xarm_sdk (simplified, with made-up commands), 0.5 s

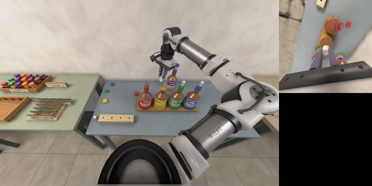R 726 -143 1098, 0 1 -100, 81 58 0, 20. Base. Head 0 48. Camera 248 0 1463, 67 0 -74, 0 -100 0
arm.set_servo_cartesian([725.9, -143.1, 1098.3, 179.9, -0.5, 125.8])
arm.set_gripper_position(156)
base.move(0.0, 0.0, 0.0)
head.move(0.0, 47.9)

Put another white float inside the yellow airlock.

arm.set_servo_cartesian([747.2, -182.6, 1084.8, 179.9, -0.1, 125.8])
arm.set_gripper_position(133)
base.move(0.2, 0.1, 0.0)
